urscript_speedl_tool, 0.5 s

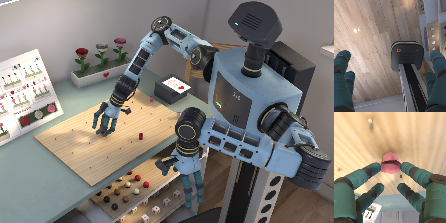R -183 1164 1376, -44 87 -23, 46 0 -89, 27, tips 19 -21 131, 19 22 131, -19 19 131, -19 -18 131. L 113 902 847, 0 100 0, -49 0 87, 112, tips 19 66 131, 19 -66 131, -19 -66 131, -19 66 131. Base. Camera 2012, 5 61 79, 100 -8 0

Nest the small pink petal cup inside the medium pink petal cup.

speedl(in_tool([-0.012, -0.002, -0.024, 0.00, 0.00, 0.01]), a=5) # right
rq_move(227) # right
set_thumb([0.000, 0.000, 0.000]) # right
set_index([0.000, 0.000, 0.000]) # right
set_middle([0.000, 0.000, 0.000]) # right
set_ring([0.000, 0.000, 0.000]) # right
speedl(in_tool([0.000, 0.000, 0.000, 0.00, 0.00, 0.00]), a=5) # left
rq_move(0) # left
set_thumb([0.000, 0.000, 0.000]) # left
set_index([0.000, 0.000, 0.000]) # left
set_middle([0.000, 0.000, 0.000]) # left
set_ring([0.000, 0.000, 0.000]) # left
set_base([0.000, 0.000, 0.000])
